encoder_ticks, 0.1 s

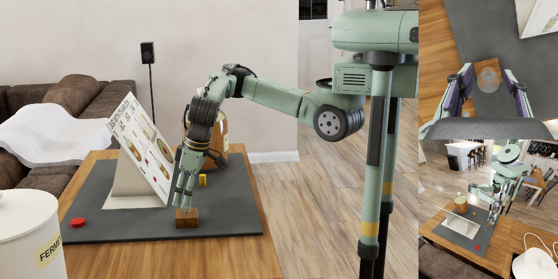R joints 16 102 -84 123 88 -89 93, 559 309 93, 25 6 -97, 26 -96 0, 59. Torso joints 616. Base. Camera -61 1311 633, 45 -84 -31, -89 -46 -4
2225,3212,1087,3445,3054,1038,3103,59,616,0,0,2048

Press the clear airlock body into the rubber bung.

2225,3212,1087,3445,3054,1038,3103,19,616,0,0,2048
